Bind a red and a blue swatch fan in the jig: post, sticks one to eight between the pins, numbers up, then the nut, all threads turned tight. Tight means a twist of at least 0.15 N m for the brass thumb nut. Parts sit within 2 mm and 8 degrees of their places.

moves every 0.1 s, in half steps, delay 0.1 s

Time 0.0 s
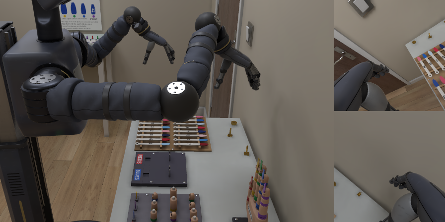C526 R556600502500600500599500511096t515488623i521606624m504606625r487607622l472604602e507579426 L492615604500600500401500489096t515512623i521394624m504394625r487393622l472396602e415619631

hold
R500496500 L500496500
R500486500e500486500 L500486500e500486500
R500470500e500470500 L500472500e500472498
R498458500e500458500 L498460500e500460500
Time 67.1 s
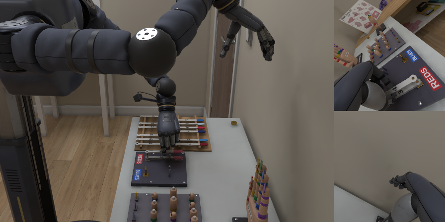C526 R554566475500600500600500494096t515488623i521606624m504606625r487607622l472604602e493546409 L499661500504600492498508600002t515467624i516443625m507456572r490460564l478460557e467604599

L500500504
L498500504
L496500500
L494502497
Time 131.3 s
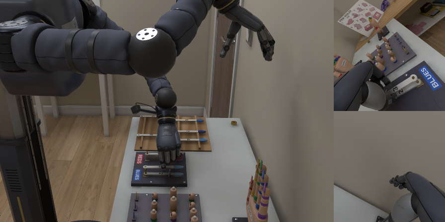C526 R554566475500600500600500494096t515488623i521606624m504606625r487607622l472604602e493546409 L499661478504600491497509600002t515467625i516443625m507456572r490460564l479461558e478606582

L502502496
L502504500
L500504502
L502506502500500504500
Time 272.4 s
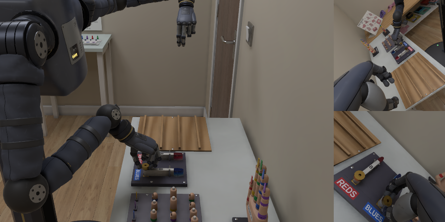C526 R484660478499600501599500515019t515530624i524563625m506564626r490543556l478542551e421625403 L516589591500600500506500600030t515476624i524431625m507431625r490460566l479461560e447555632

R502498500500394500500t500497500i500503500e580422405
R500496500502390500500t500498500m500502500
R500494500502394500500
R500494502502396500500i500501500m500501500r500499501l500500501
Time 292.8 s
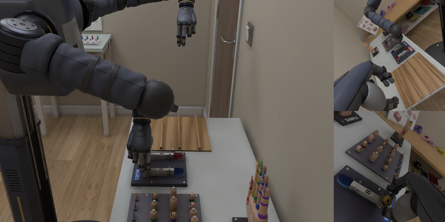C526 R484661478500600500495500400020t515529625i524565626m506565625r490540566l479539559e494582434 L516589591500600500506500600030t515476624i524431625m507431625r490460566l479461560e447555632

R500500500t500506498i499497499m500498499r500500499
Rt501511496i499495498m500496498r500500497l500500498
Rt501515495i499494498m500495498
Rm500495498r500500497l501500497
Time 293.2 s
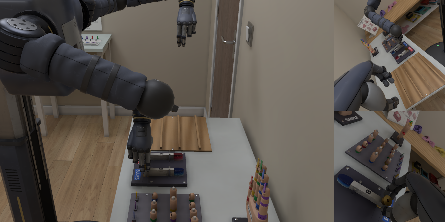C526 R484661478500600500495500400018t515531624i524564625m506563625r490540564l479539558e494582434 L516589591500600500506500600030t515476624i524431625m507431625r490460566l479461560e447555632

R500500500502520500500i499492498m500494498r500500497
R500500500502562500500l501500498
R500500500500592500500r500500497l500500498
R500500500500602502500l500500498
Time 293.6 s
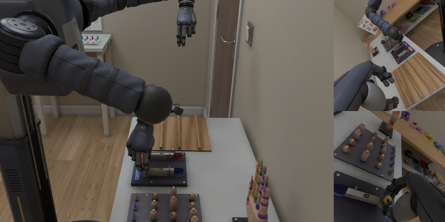C526 R484661478500600500465500406017t515532624i524564625m506563625r491540561l479539555e492584432 L516589591500600500506500600030t515476624i524431625m507431625r490460566l479461560e447555632

R500500500502604502500r500500497l500500498
R500500498500606500500e478520442
R500500498500604500500t503513497r499501498l500501498
R500500500500604500500
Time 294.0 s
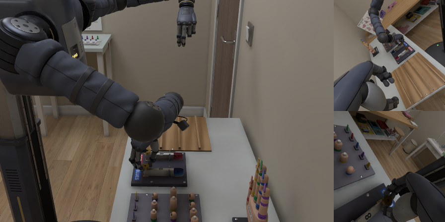C526 R484661478500600500408500460017t514532624i524563625m506563625r491540558l479540553e488590422 L516589591500600500506500600030t515476624i524431625m507431625r490460566l479461560e447555632

R500500498500604500500
R500500496500604500500t509513496r500501499l500501499e455510416
R499500494500606500500
R499500494500606500500t514512497i498489497m500497500r500502499l500501499
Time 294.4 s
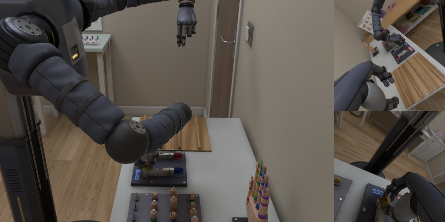C526 R485661479500600500408500538012t510534623i524564626m506559623r490541557l478541552e479593406 L516589591500600500506500600030t515476624i524431625m507431625r490460566l479461560e447555632

R496502496500604500500
R496504498500604500500t508513496i498487496m500500501
R494504499500604500500
R494502501500600500500t506512497i498489497m500499499e419522454
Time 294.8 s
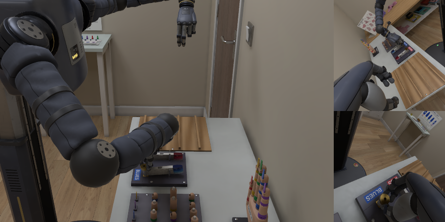C526 R485661478499600500464500593012t514534624i525565626m506557624r490543556l478542551e465595389 L517589591500600500506500600030t515476624i524431625m507431625r490460566l479461560e447555632

R494502501500598498500e401548475
R494504501500596498500
R494502501500596498500t507511497e406560508
R496502504500600498500i497490497m500501500
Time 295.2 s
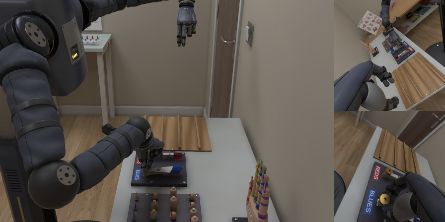C526 R484661478499600500537500593012t514533624i525564626m506556623r490543556l478542551e446603383 L516589590500600500506500600030t515476624i524431625m507431625r490460566l479461560e447555632

R496504504500604498500t507510497
R496504504498606498500t506509497
R496502502498600500500t504507498i499493498
R498502502498578500500t501502500i500498500
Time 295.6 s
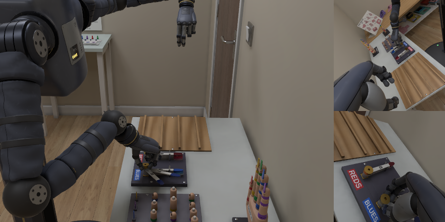C526 R484661478499600501592500540013t516533624i523565626m506557623r490543556l478542551e426619394 L516589590500600500506500600030t515476624i524431625m507431625r490460566l479461560e447555632

R498500502498542498500t499499500i501500500
R498500502498476498500t500498500i500502500m500502500e519486474
R500500502498418498500t500497500i500503500m500504500
R500498500500394500500t500495500i500504499m500506500
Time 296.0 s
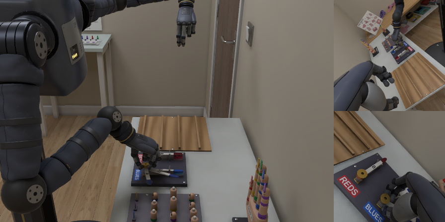C526 R484661478500600500594500533017t515531624i524567626m506558623r490543556l478542551e421624401 L516589591500600500506500600030t515476624i524431625m507431625r490460566l479461560e447555632

R498496500502390500500t500495500i500503499m500508501r500498503l500499501
R498496500502392500500i499502499m500506502r500498506l501498505
R500496500502396500500i499500500m500506502r500499504l500498504
R502496500502400500500i500498500r500500503l501498504
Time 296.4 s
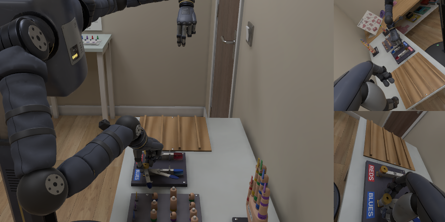C526 R484661478500600500541500591028t515526624i524571625m506567624r490541560l479540554e440608384 L516589590500600500506500600030t515476624i524431625m507431625r490460566l479461560e447555632

R502498500502402500500m500501500r500500502l501498503
R500500502502400500500i500498500l501499503
R500500502500394500500r500500502
R498500502500388500500r500500502
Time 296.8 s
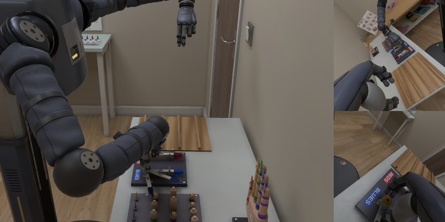C526 R484661478500600500469500595028t515526624i524569625m506568625r490541563l479538558e458598386 L517589590500600500506500600030t515476624i524431625m507431625r490460566l479461560e447555632

R498500504502388500500r500500502l500501501
R500500502502416500500r500500502
R500498500500462500500l500501501
hold
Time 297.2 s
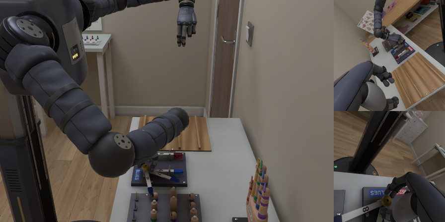C526 R485661478500600501416499555028t515526624i524568625m506568625r490541565l479539559e472597399 L517589591500600500506500600030t515476624i524431625m507431625r490460566l479461560e447555632

R498500500500498500500
hold
hold
hold
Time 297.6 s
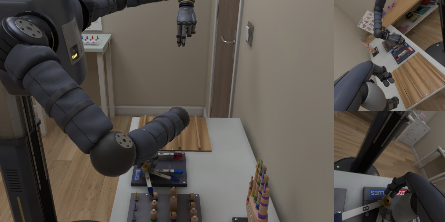C526 R484661478500600501415500553028t515526624i524568625m506568625r490541566l479539559e473597400 L516589590500600500506500600030t515476624i524431625m507431625r490460566l479461560e447555632

Rt500504500i500495500m500496500
hold
Rt500504500i500495500m500496500
Rt500504500i500495500m500496500
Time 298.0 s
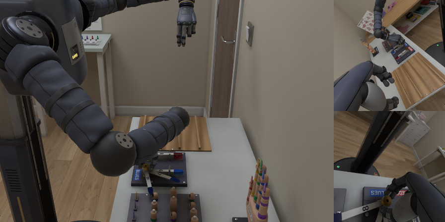C526 R484661478500600501415500553021t515529624i524564626m506565625r490541566l479539559e473597400 L516589591500600500506500600030t515476624i524431625m507431625r490460566l479461560e447555632

Rt500499500i500499499m500496500
Rt500503499i500497499m501500500
Rt501509498i499496499m500499499r500500498l500500498
R500500498t501513496i499494498m500498498r500500497
R498500498500510500500t501509498i499495499l501500497
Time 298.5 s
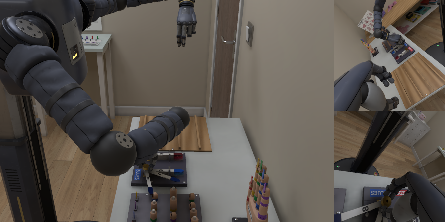C526 R484661478500600501415500553019t515529624i524563625m506563625r490541565l479539559e473597400 L516589591500600500506500600030t515476624i524431625m507431625r490460566l479461560e447555632

R498500500498548500500t501509498i499493498m500496499r500500497
R498500500498586500500r500500497l501501498
R498500498500602500500l500500498
R498502498500604498500t503512497m500496499r500500497l500500498
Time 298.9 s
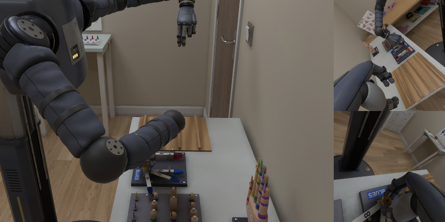C526 R484661478500600499439500579017t514530624i524563625m506562625r490541562l479540556e467598393 L517589591500600500506500600030t515476624i524431625m507431625r490460566l479461560e447555632

R498502500500602500500t503513496i499493498m500495498l500500498
R498500500500600500500t504514496i499492498r500501497l500501498e413536473
R498502500500598498500l500501498
R498502500500600498500r500501498l500501498
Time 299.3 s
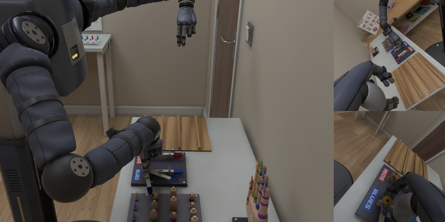C526 R484661478499600499512501599017t514531624i524562625m506562625r490541559l479540553e450602383 L517589591500600500506500600030t515476624i524431625m507431625r490460566l479461560e447555632

R498500500500602498500e403570535
R498502500500604498500
R498502502500606498500t504513496r499501499l500501499
R498500502498604500500t504511497i498494498
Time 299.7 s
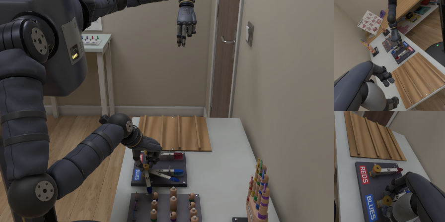C526 R484661478500600500577500563017t514531624i524562626m507563625r490541557l478541551e430616390 L517589590500600500506500600030t515476624i524431625m507431625r490460566l479461560e447555632

R498500500498586500500t501504499i499498499m500498499r500501500
R500502500498556500500t500499500i500501500m500501500r501499501l500499501e471532566
R500500500498494500500t500498500i500502500m500502500
R500500498498434500500t501497500i500503500m500503500
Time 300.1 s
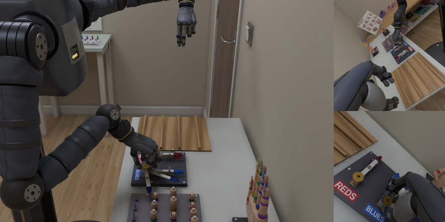C526 R484661478500600501600500507019t513530624i524563626m507564625r490542557l478542551e417628408 L516589591500600500506500600030t515476624i524431625m507431625r490460566l479461560e447555632

R500500498498408500500t501497500i500504500m500503500
R500498498500402500500
R500498500500402500500i500503500r500499502l501500502
R500498500500402502500m500501500r499499502l501499504
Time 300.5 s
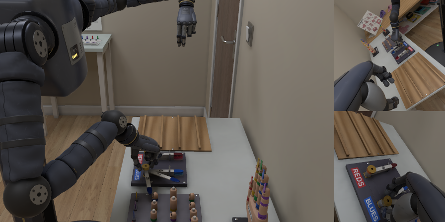C526 R484661478500600499579500562026t514526624i524567626m507567625r491541557l478541552e429617391 L516589590500600500506500600030t515476624i524431625m507431625r490460566l479461560e447555632

R500498500502402502500r499500504l500499503
R502498498502402502500r499500504l501498503
R504500498502402502500t501499500i500499500l501498503
R502498502502400502500r500500502
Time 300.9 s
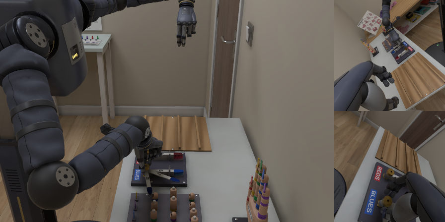C526 R484661478500600499516501599028t514526624i524569626m507568625r490540561l478539555e448603383 L516589591500600500506500600030t515476624i524431625m507431625r490460566l479461560e447555632

R500498502500400502500r500500502l500500502
R500498502500402502500r500500502
R500500502500402502500r500500502
R500500502500400500500r500500502l500501501
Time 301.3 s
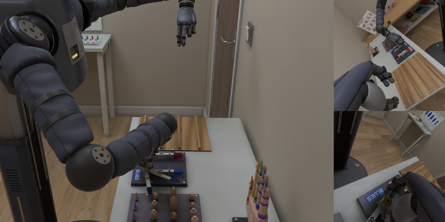C526 R484661478500600499445501584028t515525624i524568626m507568625r490540564l479538558e464598391 L517589591500600500506500600030t515476624i524431625m507431625r490460566l479461560e447555632

R500500502500400500500
R500500502500402502500
R500500502500402502500
R500502500498408500500
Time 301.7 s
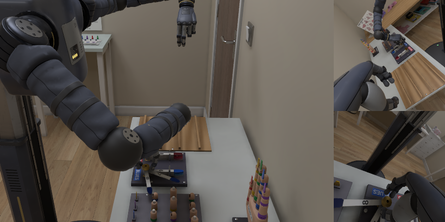C526 R484661478500600500403500524028t515525624i524568626m507568625r490540566l479539559e477597407 L517589591500600500506500600030t515476624i524431625m507431625r490460566l479461560e447555632

R500502500498440500500
R500500500
hold
R500500498500500500500
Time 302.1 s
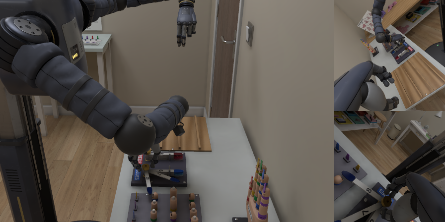C526 R484661478500600500402500479028t515525624i524568626m507568625r490540566l479539559e483595416 L517589591500600500506500600030t515476624i524431625m507431625r490460566l479461560e447555632

hold
Rt500502500i500496500m500497500
Rt500504500i500494500m500496500
Rm500496500
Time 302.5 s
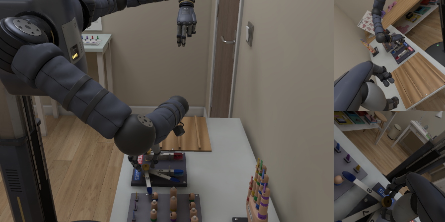C526 R484661478500600500402499478027t515525624i524567626m507568625r490540566l479539559e483595416 L517589591500600500506500600030t515476624i524431625m507431625r490460566l479461560e447555632

Rt500504500i499494499m500496500
Rt500499500i499494499m500496500
Ri500499500m500495500
Rt501511497i499495498m499496498r500500499l500500499
Rt502526492i498489496m499491496r500500497l500500497
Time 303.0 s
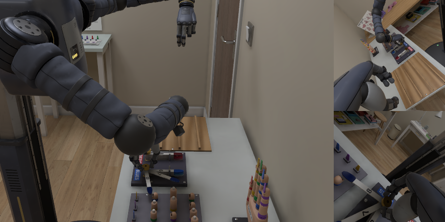C526 R484661478499600500402499479020t515527624i524561626m507562626r490540566l479539559e483595416 L516589591500600500506500600030t515476624i524431625m507431625r490460566l479461560e447555632

R500500500500504498500t503529490i498487495m499490495l501500497
R500500500500532498500t502524492i498488496m500491496r500500497e491500477
R498500500502564500500t502524491i498487495m500489495r500500497l501501498
R498500500502580500500t503524491i497487496l501501498
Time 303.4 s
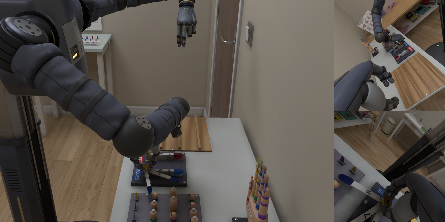C526 R484661478500600499400500496015t515531624i524560625m506562625r490540563l479539556e482595414 L517589591500600500506500600030t515476624i524431625m507431625r490460566l479461560e447555632

R500502500500584500500i498489496m499487494r500500497l500500498
R500502502500584500500i498491497r500500497l500500498
R500502502502584498500t506525490i498490496m498485493l500500498e451504437
R502502500502582498500t507528488i497488495m499483492r500501498l500501498
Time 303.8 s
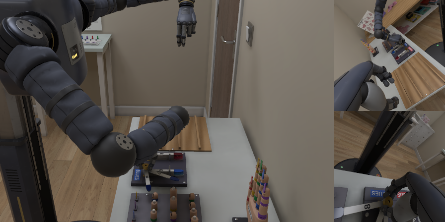C526 R484661478500600499417500556014t513531623i524558625m507563625r490540559l479540554e473598401 L516589590500600500506500600030t515476624i524431625m507431625r490460566l479461560e447555632

R504502500502582500500t507531487i497487495m499482491r500501498l500501498
R504500500500584500500t508531487i497486495m499481491
R506500499500584498500m498480490r500501499l500501499
R508502499500582498500t514531487i497488495m497478490
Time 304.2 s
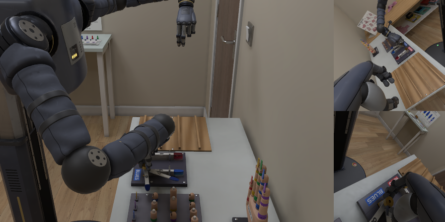C526 R483661478500600499466500594013t507533623i524557624m507565626r490541557l478541551e461599389 L516589590500600500506500600030t515476624i524431625m507431625r490460566l479461560e447555632

R508500499502580498500t517532486i496485494m498476489r499501499
R508500499502554498500t521531486m498475488r499501499
hold
Rt527531487m501474488r500501499
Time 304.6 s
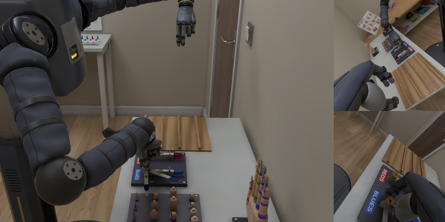C526 R483661478500600501510499599008t500537621i524554624m507565626r490542556l478542551e450601383 L516589591500600500506500600030t515476624i524431625m507431625r490460566l479461560e447555632

Rt529531486m496473486
R512500497
hold
Rt529532485i496487494
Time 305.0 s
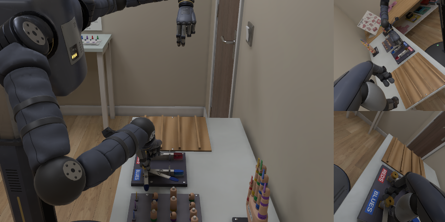C526 R483661479500600501510499599007t500537621i524553624m504564626r490543556l478542551e450601383 L516589591500600500506500600030t515476624i524431625m507431625r490460566l479461560e447555632

hold
R512500497t523527490i497489496m501479490
Rt510510498i499496498m501491497
Rt500499500i500501500m501500500
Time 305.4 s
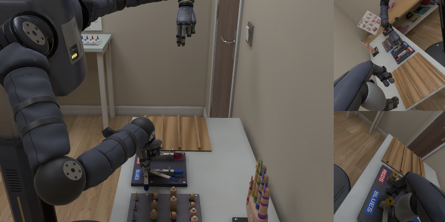C526 R483661479500600501510499599007t500537621i524553624m503565626r490543556l478542551e450601383 L516589591500600500506500600030t515476624i524431625m507431625r490460566l479461560e447555632

Rt500498500i500502500m500502500
Rt501496500i500503500m499502499
Rt501495500i500504500m499503499
Rt508488503i500514501m501507499r500498503l500499501
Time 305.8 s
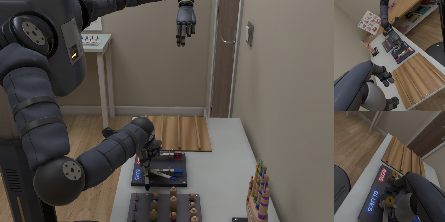C526 R483661478500600501511499599012t499535620i525555624m503568627r490543556l478542551e450601383 L516589590500600500506500600030t515476624i524431625m507431625r490460566l479461560e447555632

Rt513487504i499517501m501507499r500498506l501498505
Rt518488504i499515500m503502499r500499504l500499504
Rt510497501i499504500m502496499r500501505l501498504
Rt505501501i499498501m502495500r500500505l501498503
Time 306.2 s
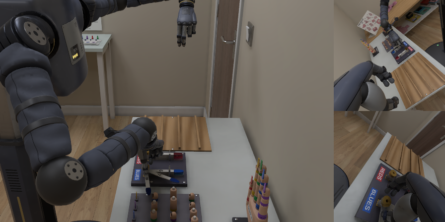C526 R485661478500600500511500599037t513522624i524572625m505574625r490541561l478540555e450601383 L517589591500600500506500600030t515476624i524431625m507431625r490460566l479461560e447555632

R498500500t502503500r500499505l501499503
Rt500502500i500498500
Rl500500501
Rl500500501
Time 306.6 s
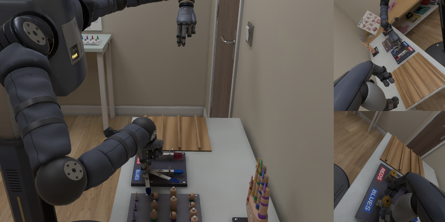C526 R484661478501600500511500599031t516524624i524569625m506570625r490540566l479539558e450601383 L516589591500600500506500600030t515476624i524431625m507431625r490460566l479461560e447555632

R500500500500496500500t500502500i500499500m500499500
R498500500500466500500t500504499i500498500m500498499
R498500500498430502500t500510498i499495499m500495498r500500498l500501498
R502500500498412502500t499500500i500500501m500499500r500501500l500501501
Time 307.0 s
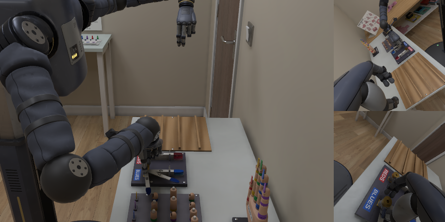C526 R484661478501600500493500600027t516527624i524568625m506568625r490540566l479539559e453600384 L516589590500600500506500600030t515476624i524431625m507431625r490460566l479461560e447555632

R500498500500408500500i500501500m500501501r500500501l500500501
R498498500500408500500t499495501r500500501
R498500500500414502500
R500500500500444502500t500499500
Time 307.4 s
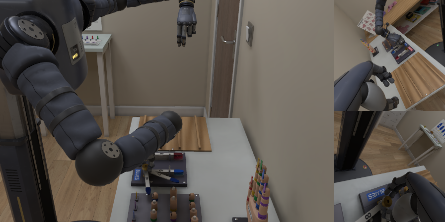C526 R484661478501600500431501573027t515526624i524568625m506568625r490540566l478539560e467597393 L517589591500600500506500600030t515476624i524431625m507431625r490460566l479461560e447555632

hold
R500500498500496500500
hold
hold
